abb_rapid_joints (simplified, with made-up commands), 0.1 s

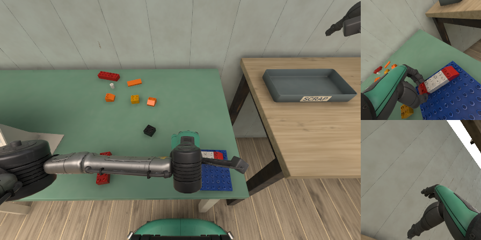R joints 24 57 5 112 21 -34 38, 636 -405 340, 81 -7 -58, 58 -5 82, 96, tips 15 -12 123, 21 106 124, 4 106 125, -13 107 122, -28 104 102. L joints 58 24 -86 126 11 -101 86, 363 -30 31, 3 0 -100, -100 4 -3, 26, tips 15 -25 124, 23 -66 125, 6 -66 126, -10 -43 56, -22 -42 51. Torso joints 195. Base. Head 0 43. Camera 161 0 491, 59 0 -81, 0 -100 0
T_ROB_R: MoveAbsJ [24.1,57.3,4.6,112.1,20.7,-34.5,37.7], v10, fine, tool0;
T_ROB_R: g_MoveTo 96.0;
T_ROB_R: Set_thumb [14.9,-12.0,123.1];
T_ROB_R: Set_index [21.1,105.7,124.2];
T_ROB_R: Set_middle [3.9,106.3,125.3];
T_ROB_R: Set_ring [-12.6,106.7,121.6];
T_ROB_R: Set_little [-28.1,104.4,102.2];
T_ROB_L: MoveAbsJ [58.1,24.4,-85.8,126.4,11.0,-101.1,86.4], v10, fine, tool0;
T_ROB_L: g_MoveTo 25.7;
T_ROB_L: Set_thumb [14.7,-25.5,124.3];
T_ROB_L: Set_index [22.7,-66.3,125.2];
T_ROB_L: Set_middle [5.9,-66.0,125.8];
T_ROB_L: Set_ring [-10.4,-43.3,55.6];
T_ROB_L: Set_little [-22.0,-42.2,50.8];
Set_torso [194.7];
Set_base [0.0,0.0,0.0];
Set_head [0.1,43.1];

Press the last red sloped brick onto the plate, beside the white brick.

T_ROB_L: MoveAbsJ [58.0,24.5,-85.9,126.3,10.7,-100.8,86.5], v10, fine, tool0;
T_ROB_L: g_MoveTo 10.7;
T_ROB_L: Set_thumb [18.7,-55.0,113.8];
T_ROB_L: Set_index [21.4,-50.8,119.8];
T_ROB_L: Set_middle [5.6,-49.6,118.8];
T_ROB_L: Set_ring [-10.1,-42.7,55.6];
T_ROB_L: Set_little [-21.6,-42.1,50.7];
Set_base [0.1,-0.1,0.0];
Set_head [0.0,42.9];
